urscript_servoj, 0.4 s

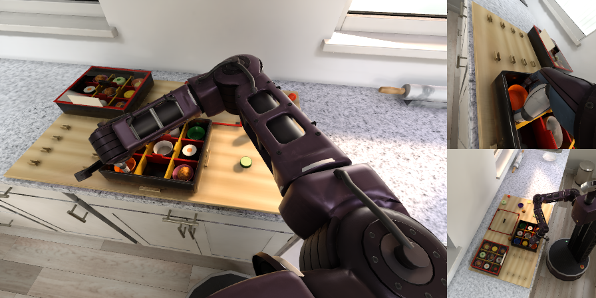R joints 90 19 -106 102 47 -70 90, 524 33 955, 0 0 -100, 99 10 0, 37, tips 13 5 105, 13 74 105, 6 37 56, -8 34 50, -18 34 45. Torso joints 703. Base. Camera 116 -41 1418, 53 -32 -79, -52 -85 0
servoj([1.5624, 0.3275, -1.8460, 1.7777, 0.8257, -1.2269, 1.5692])
rq_move(137)
set_thumb([0.013, 0.005, 0.105])
set_index([0.013, 0.074, 0.105])
set_middle([0.006, 0.037, 0.056])
set_ring([-0.008, 0.034, 0.050])
set_little([-0.018, 0.034, 0.045])
set_torso([0.703])
set_base([0.000, 0.000, 0.0000])

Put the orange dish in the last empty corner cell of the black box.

servoj([1.5866, 0.3334, -1.8289, 1.7930, 0.8546, -1.2442, 1.5580])
rq_move(126)
set_thumb([0.013, 0.003, 0.104])
set_index([0.013, 0.075, 0.105])
set_base([0.000, 0.000, 0.0001])
